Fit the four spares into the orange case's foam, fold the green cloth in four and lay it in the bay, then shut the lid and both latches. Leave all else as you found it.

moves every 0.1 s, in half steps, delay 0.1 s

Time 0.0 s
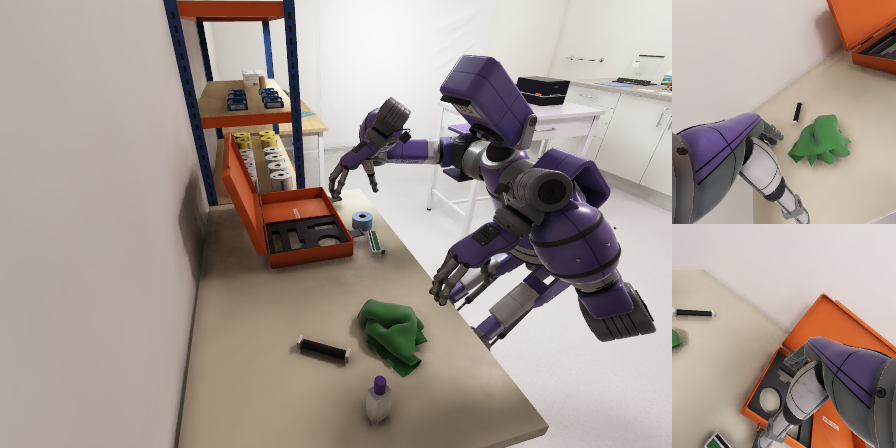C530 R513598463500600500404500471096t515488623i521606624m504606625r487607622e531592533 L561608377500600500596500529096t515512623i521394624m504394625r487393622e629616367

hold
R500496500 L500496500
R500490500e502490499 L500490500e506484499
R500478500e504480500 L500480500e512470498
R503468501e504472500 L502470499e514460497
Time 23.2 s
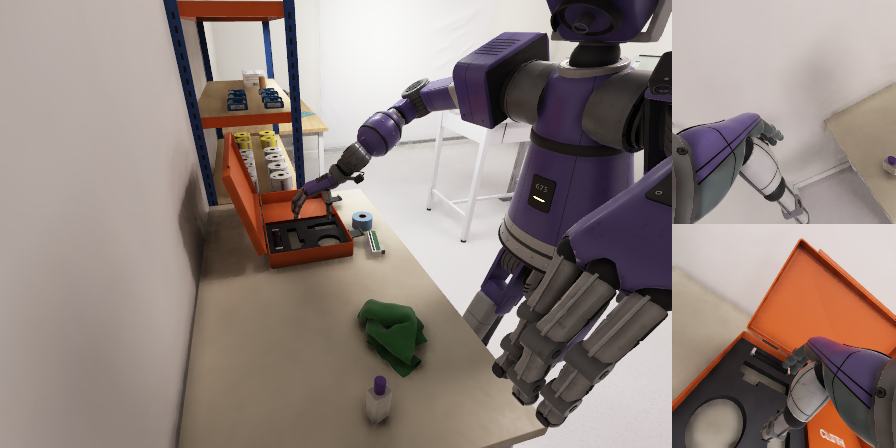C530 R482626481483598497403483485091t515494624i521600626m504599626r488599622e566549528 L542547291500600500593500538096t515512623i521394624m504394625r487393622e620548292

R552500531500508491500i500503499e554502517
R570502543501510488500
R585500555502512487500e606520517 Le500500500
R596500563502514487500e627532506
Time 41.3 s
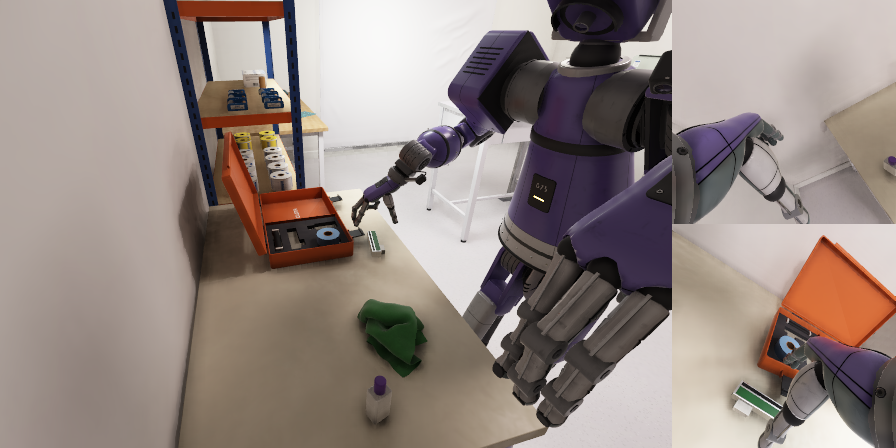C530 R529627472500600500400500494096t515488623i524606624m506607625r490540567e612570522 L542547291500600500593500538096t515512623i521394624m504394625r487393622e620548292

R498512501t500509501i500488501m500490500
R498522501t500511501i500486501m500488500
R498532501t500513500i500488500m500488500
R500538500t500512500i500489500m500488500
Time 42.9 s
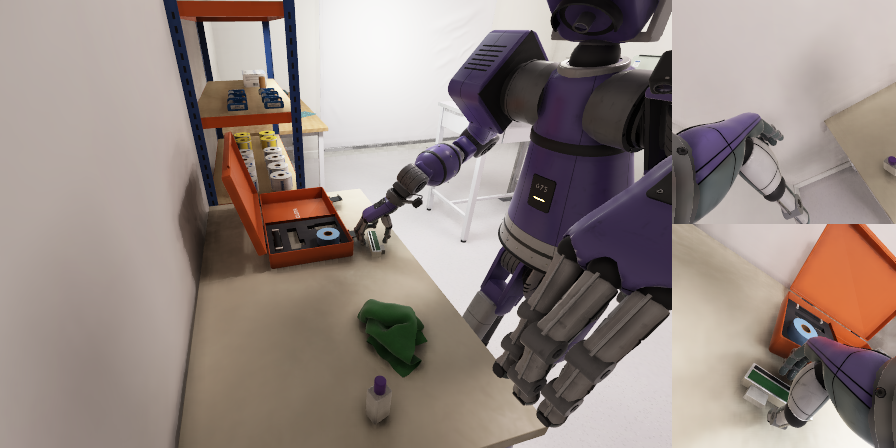C530 R529644473500600500400500495052t515513624i524580625m507580625r490540566e613577517 L542547291500600500593500538096t515512623i521394624m504394625r487393622e620548292

Rt500504500i500496500m500496500
Rt500510500i500490500m500491500
Rt500512500i500488500m500488500
Rt500511500i500488500m500488500
Rt500509500i500495500m500495500
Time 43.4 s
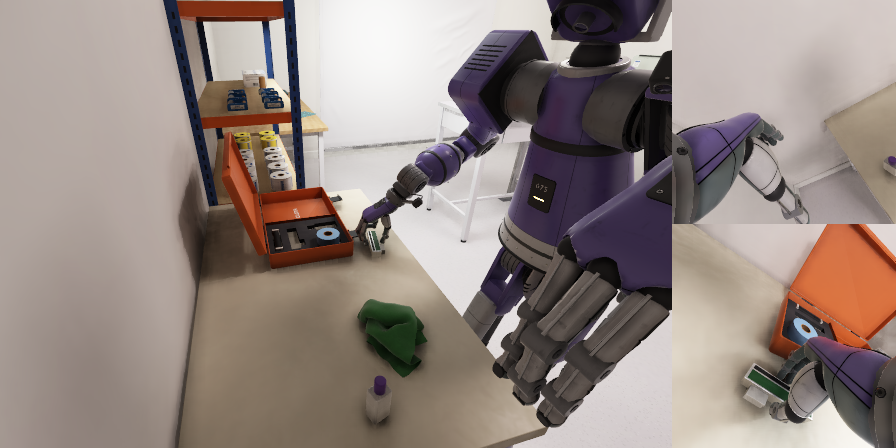C530 R529644473500600500400500495032t515523624i524570626m507570625r490540566e613577517 L542547291500600500593500538096t515512623i521394624m504394625r487393622e620548292

Rt500503500i500495500m500495500
R500502500t500505499i500496499m499497499r500500499
Rt501515495i499491497m499492497r500500497
Rt502523492i498489496m499490495
Rt502520493i498490497m500491496r500500497
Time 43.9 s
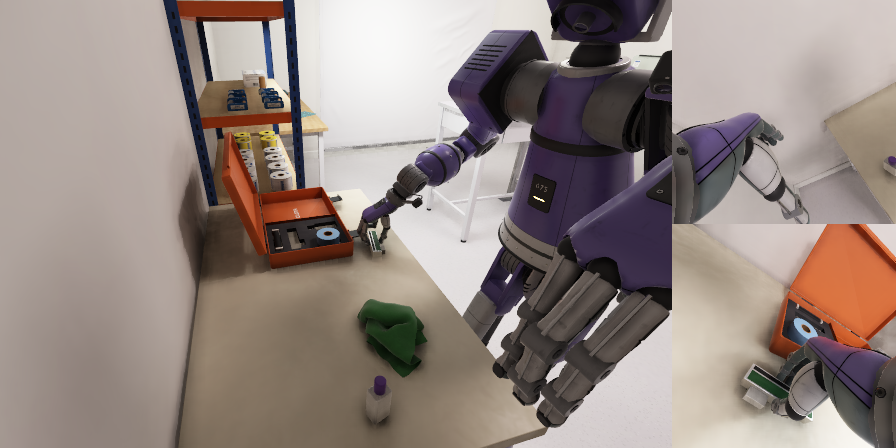C530 R529644472500600500400500495024t515527624i524565625m506565625r490540564e613577517 L542547291500600500593500538096t515512623i521394624m504394625r487393622e620548292

Rt502520494i499489497m500490497r500500497
Rt502521494
Rr500500497
Rt502520494
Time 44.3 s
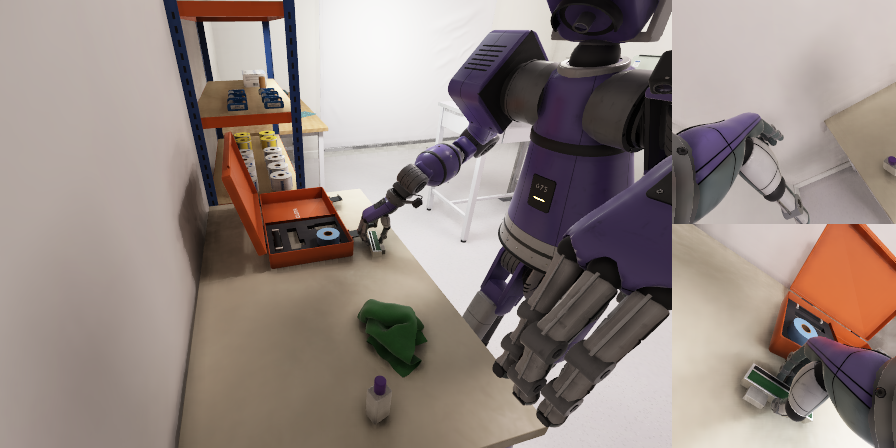C530 R529644473500600500400500495023t515527624i524565625m507565625r490540561e613577517 L542547291500600500593500538096t515512623i521394624m504394625r487393622e620548292

Rt501518495i498490498m499491497r500501497
Rt501517495i498491498m499492497
Rt501516496r500501498
Rt501515496i499492497m500493497r500501498
Rt501514497i499492498
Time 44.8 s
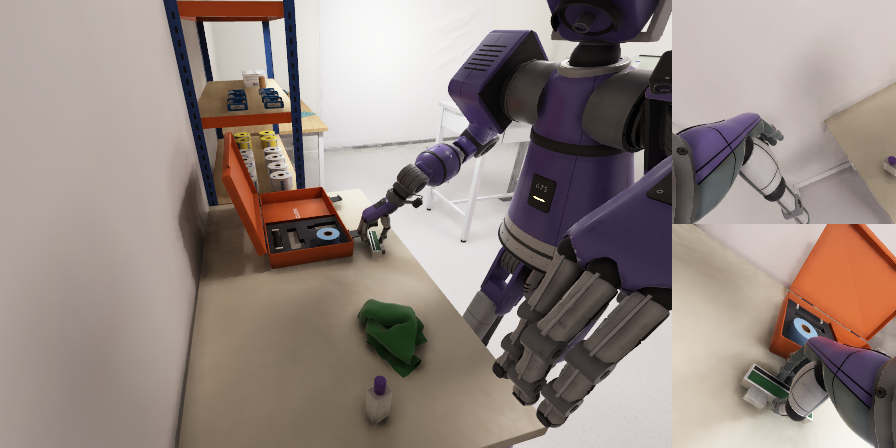C530 R529644472500600500400500495023t515527624i523565626m506565625r490541557e613577517 L542547291500600500593500538096t515512623i521394624m504394625r487393622e620548292

R501492502t501513497i499493498m500494498r500501499
R502462504500498500500t501514496
R493434508
R467420515500494500500
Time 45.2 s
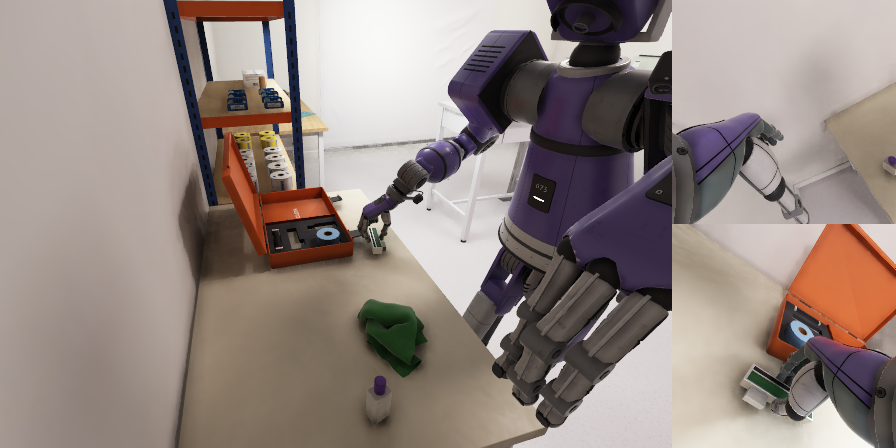C530 R529639473500600500400500494024t515527624i523565625m506565625r490543556e613576518 L542547291500600500593500538096t515512623i521394624m504394625r487393622e620548292

R437426522500492500500
R410448522500492500500e409462538
R396470516500492500500t502515496i499492498m500493498e397470527
R387482509500490500500e386472515
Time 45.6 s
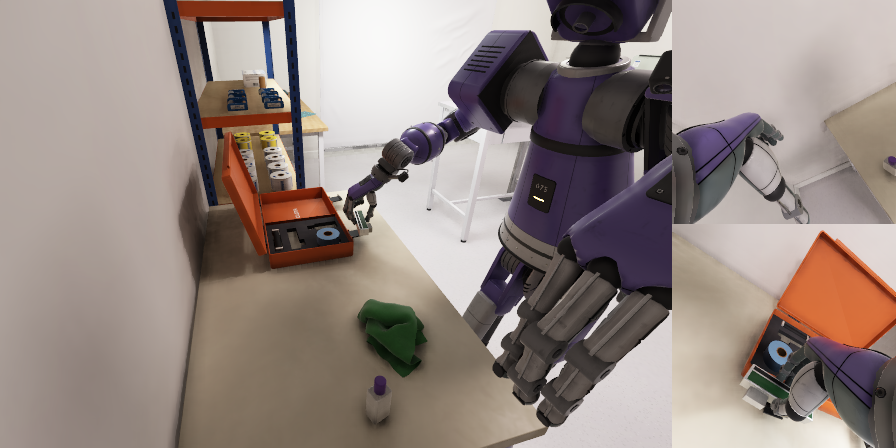C530 R515626477500600500401500489024t515527624i523565625m506565625r490543556e601568526 L542547291500600500593500538096t515512623i521394624m504394625r487393622e620548292

R386488501500490500500
R385492497500490500500
R386496494500490500500
R386496494499490503500t501514497
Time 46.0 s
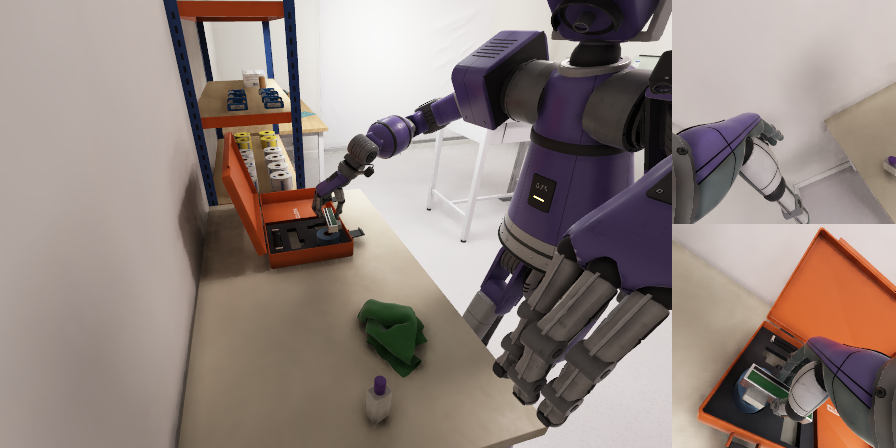C530 R491624477501600500402501482023t515527624i523565626m507565626r490543556e577562527 L542547291500600500593500538096t515512623i521394624m504394625r487393622e620548292

R390506492499492503500
R402532490498492501500
R423552486498492501500t501513497i500493498m499494498
R454554486t501512497i500494498m499495498
